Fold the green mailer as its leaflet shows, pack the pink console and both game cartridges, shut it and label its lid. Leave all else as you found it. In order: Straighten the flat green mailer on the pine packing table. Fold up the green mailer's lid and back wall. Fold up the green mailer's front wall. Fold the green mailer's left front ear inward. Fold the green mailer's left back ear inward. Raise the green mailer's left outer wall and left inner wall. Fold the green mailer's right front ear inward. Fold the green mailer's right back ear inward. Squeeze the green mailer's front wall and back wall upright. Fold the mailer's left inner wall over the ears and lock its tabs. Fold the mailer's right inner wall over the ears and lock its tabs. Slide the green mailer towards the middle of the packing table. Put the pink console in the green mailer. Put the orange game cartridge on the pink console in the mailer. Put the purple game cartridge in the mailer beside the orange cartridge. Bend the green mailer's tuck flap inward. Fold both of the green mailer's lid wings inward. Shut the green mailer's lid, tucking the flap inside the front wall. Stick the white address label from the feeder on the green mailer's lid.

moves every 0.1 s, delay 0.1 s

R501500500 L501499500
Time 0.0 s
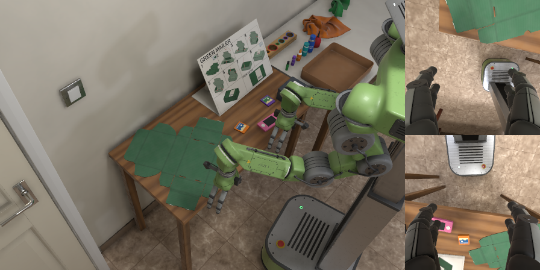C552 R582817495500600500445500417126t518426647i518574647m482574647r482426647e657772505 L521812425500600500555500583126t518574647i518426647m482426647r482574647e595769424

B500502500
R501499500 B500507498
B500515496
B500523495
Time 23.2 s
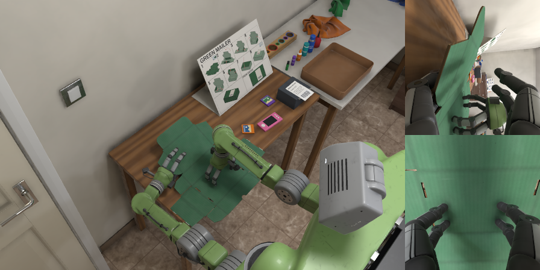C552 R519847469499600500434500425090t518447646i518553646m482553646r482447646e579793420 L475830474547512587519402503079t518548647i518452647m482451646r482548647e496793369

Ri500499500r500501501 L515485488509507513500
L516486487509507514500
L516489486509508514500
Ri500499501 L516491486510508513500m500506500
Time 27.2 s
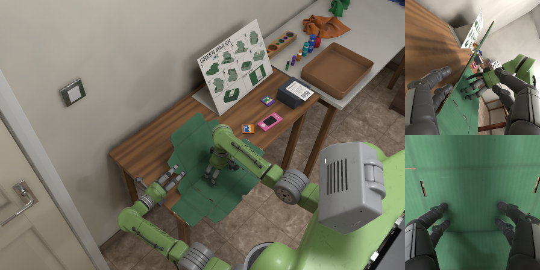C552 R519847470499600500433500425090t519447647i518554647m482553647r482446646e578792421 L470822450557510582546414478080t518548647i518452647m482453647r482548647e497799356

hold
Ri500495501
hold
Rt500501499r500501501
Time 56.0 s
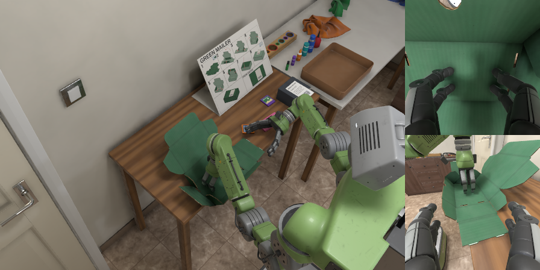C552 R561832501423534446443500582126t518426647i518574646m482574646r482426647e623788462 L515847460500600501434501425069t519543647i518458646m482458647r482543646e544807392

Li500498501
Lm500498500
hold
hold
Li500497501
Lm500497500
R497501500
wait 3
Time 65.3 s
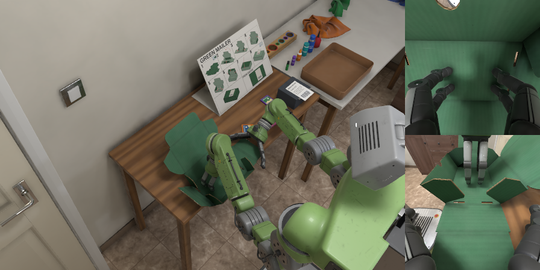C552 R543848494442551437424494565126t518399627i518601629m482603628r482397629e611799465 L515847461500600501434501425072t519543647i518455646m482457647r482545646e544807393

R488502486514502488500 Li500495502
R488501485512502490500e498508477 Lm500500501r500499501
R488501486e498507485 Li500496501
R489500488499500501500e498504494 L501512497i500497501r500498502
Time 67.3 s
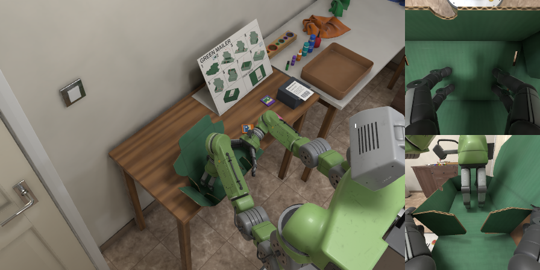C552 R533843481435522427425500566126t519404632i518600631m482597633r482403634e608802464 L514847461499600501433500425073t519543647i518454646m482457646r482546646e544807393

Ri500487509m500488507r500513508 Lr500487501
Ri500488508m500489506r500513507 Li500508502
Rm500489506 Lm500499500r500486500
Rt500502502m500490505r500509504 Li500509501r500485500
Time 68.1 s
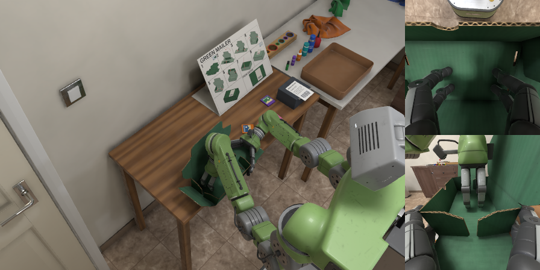C552 R534843481435522427425500566126t519411638i518586641m482580644r482420644e608802464 L514847461500600501434501425072t519543647i518455647m482457647r482545647e544807393

Ri500493504
Rt500501501i500493504 Li500511500
Rm500493503r500507503
Ri500496502 Li500512500
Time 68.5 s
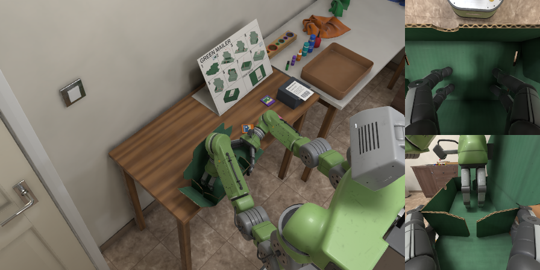C552 R534843481435522427425500566126t519412639i518583643m482579644r482420644e608802464 L514847461500600501434501425072t519543647i518455647m482457647r482543647e544807393

L500510497t500496500i500507500m500504500r500490500
L500505496t500491500i500510500m500509500r500489500
L500494496t500488500i500512500m500512500r500487500
L501473497t500488500i500512500m500512500r500488500
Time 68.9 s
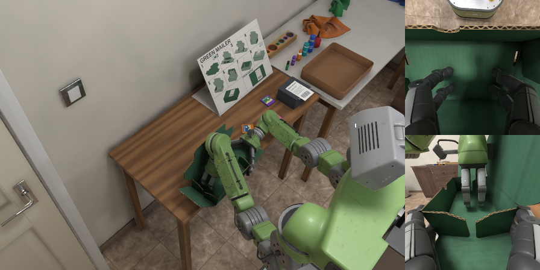C552 R534843481435522427425500566126t519412639i518581643m482578645r482421645e608802464 L514847461500600501434500425065t519539647i518458646m482458647r482540647e544807393

Rt500502502 L499452497501500500500t500488500i500512500m500512500r500488500
Rt500504503 L497448492505500500500t500495500i500511500m500511500r500495500
Rt500505504 L493453486510500499500t500495500i500505500m500505500r500495500
Rt500504502 L489458480514501499500i500505500m500504500r500497500
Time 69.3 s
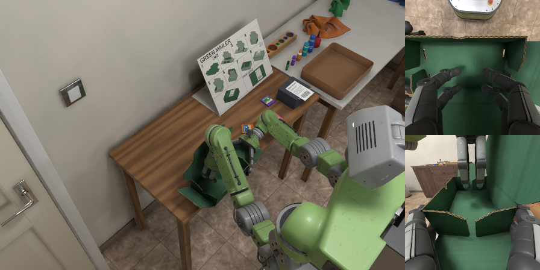C552 R533843481436522427425500566126t519413641i518581644m482577645r482422645e608802463 L514832460500600503434502425036t519525647i518473647m482473647r482526647e544799392

Rt500502501 L483465475516501498500t500496499i500504499m500504499r500494499
L474479467515500495500t500499500i500501500m500501500r500499500
L466492461513499492500i500501500m500501500
Rr500506502 L462498458511499490500r500501500
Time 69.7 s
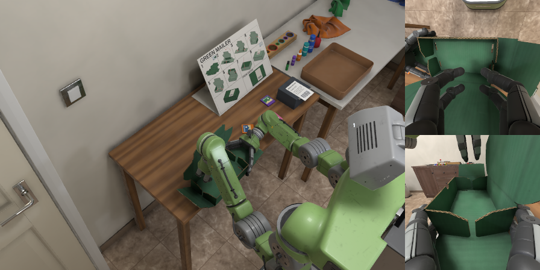C552 R533843481436522427425500566126t519416642i518581644m482577645r482422645e608802463 L507817450503597525434521428028t519522646i518477646m482478646r482521646e542798380

L462499458511499490500
L462500458511499491500
L465502461510500490500
Rr500505502 L473506472509501488500
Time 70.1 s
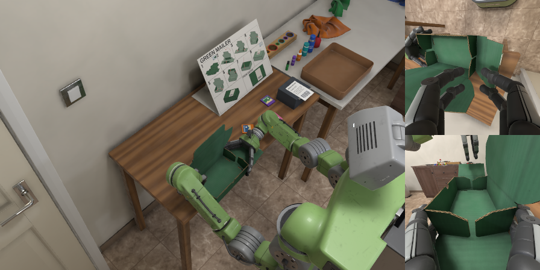C552 R533843481436522427425500566126t519416642i518581644m482577645r482423645e608802463 L491817433516590541439542433029t519523647i518477646m482477647r482522646e536798368

L480511483508503486500
L486515491507504484500
L490516495506504483500
L493517499506504483500
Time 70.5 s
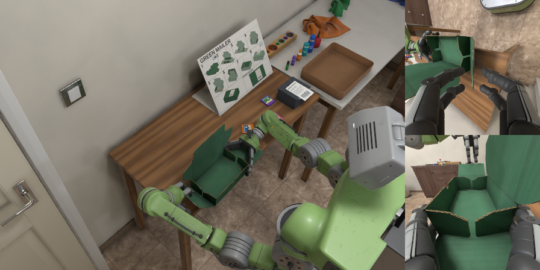C552 R533843481436523427425500566126t519416642i518581644m482577645r482423645e608802463 L482820425535578551448562441029t519523647i518478646m482477647r482522646e527795364

L497515506504504484500
L508512520501505484500
Re499501501 L515509528499506486500e483476520
L512505519499504492500
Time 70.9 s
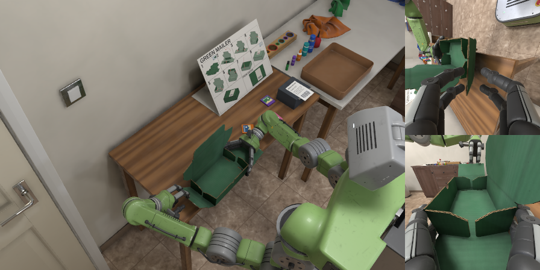C552 R533843481436523427425500566126t519416642i518581644m482577645r482423645e608802463 L481826428557563552462577449029t519523647i518478646m482477647r482522646e517792367

hold
R501500499 L502500499500499500500
hold
hold
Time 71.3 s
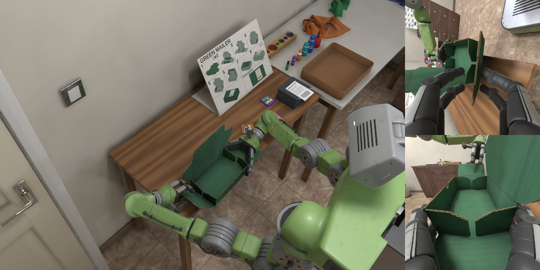C552 R533843481436522427425500566126t519416642i518581644m482577645r482423645e608802463 L485828433564559550466579449029t519523647i518478646m482477647r482522646e515786370

hold
hold
L501500500
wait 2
L505493507498501498500
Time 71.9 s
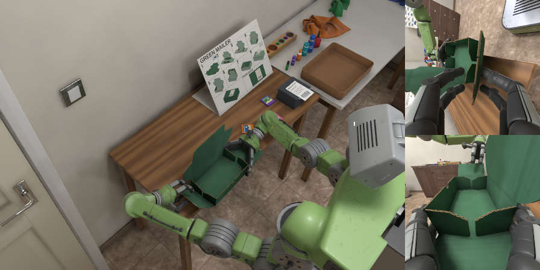C552 R533843481436523427425500566126t519416642i518581644m482577645r482423645e608802463 L484828433563559550466579449029t519523647i518478646m482477647r482522646e515787370

L510487513497502495500
L510487514498502495500
L508492510500501496500
L506494508501499496500
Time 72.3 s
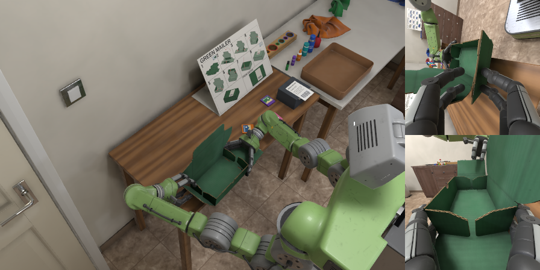C552 R533843481436523427425500566126t519416642i518581644m482577645r482423645e608802463 L488824438568557547470580448029t519523647i518478646m482478647r482522646e514783374

L507494508503498496500
L507494508506498497500
L507495507509497497500
L508495505511495498500
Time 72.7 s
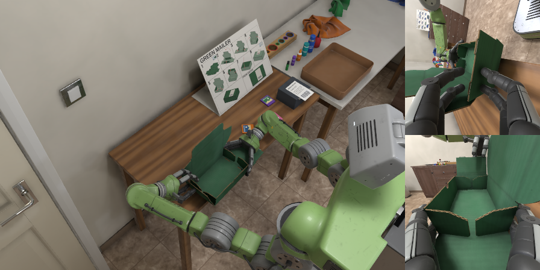C552 R533843481435523427425500566126t519416642i518581643m482577645r482423645e608802463 L490821442569550552475584452029t519523647i518478646m482478647r482523646e515783374

L509494502512494499500
L510494499512495501500
L511495497511496502500
L511496496510496503500
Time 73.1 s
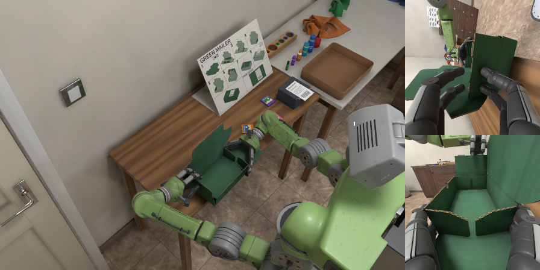C552 R533843481436523427425500566126t519416642i518581643m482577645r482423645e608802463 L493819443565541564478591465029t519523647i518478646m482478647r482523646e521790370

L511497496509496503500r500499501
L507498497
hold
hold
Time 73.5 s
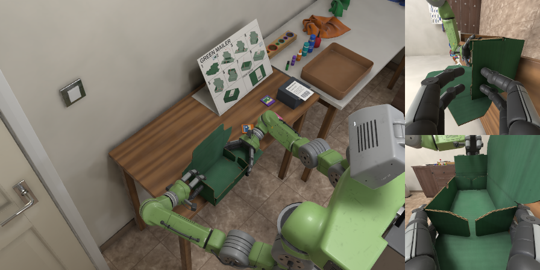C552 R533843481436522427425500566126t519416642i518581644m482577645r482423645e608802463 L497818442561536571476593473029t519523647i518478646m482478647r482523647e529795365

hold
L505502502502500499500t500502500i500497500m500497500r500501499
L510505504503500498500r500502499
L512507505503500497500t500502500
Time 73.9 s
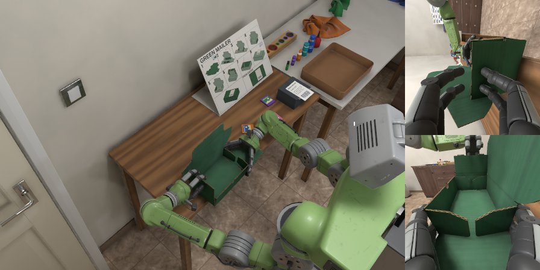C552 R533843481436523427425500566126t519416642i518581644m482577645r482423645e608802463 L498818443561534571477594474031t519523647i518476646m482477647r482522647e529795365

L511506506503500497500i500499500m500499500r500503500
L511506506503500497500
L510506504503500497500r500503500
L503509497503500497500r500501500
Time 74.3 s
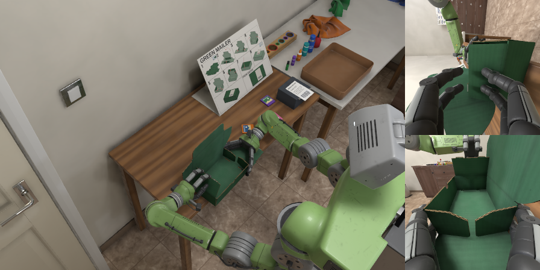C552 R533843481436523427425500566126t519416642i518581644m482577645r482423645e608802463 L502821445562529573481596478032t518524646i518475646m482475647r482524646e532798365

L494513490504500497500t500502501r500501501
L489518486503500498500t500504501
L489521486502500498500r500502501
L493514491t500504501r500503501
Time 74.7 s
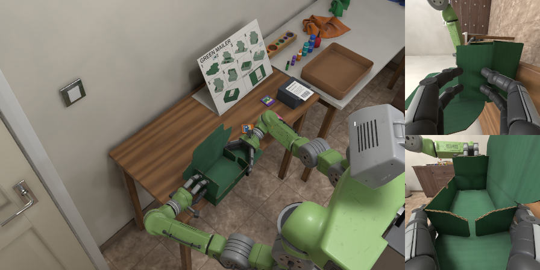C552 R533843481436523427425500566126t519416642i518581644m482577645r482423645e608802464 L499827441563523574485597483033t518525647i518475646m482475647r482524646e530800364

Lt500501500r500501500
L501500499t500499500
hold
Rm500504498r500496498
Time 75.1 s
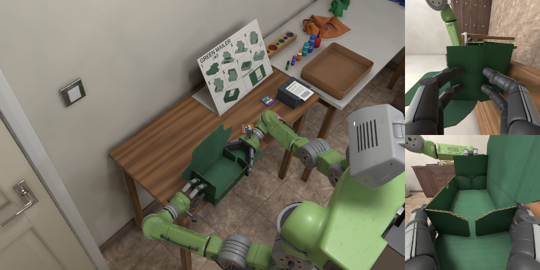C552 R533843481436523427425500566126t519416642i518581644m482577645r482423645e608802463 L498829440563522574486598483035t518526647i518475646m482475647r482525647e528801364

Rm500507497r500493497
Rm500509496r500491496
Rm500504498r500496498
Rm500498501r500502501
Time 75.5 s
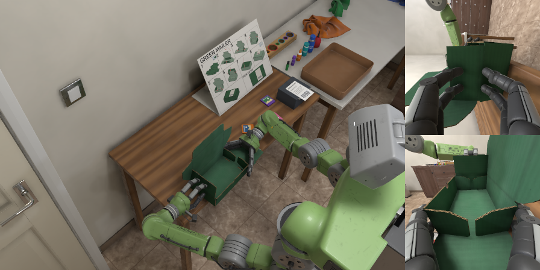C552 R533844481436523427425500566126t519416642i518581644m482584642r482416642e608802463 L498829440563522574486597483034t518525647i518475646m482475647r482525647e528801364

hold
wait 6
R502499498
hold
hold
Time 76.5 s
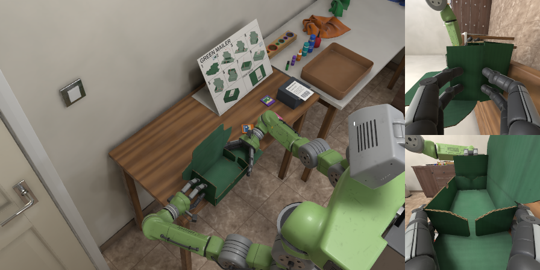C552 R533844481436523427425500566126t519416642i518581644m482582643r482418643e608802463 L498829440563522574486597483034t518525647i518475646m482475647r482525647e528801364

hold
L502510501
L503519502499500501500
L504514504494500506500
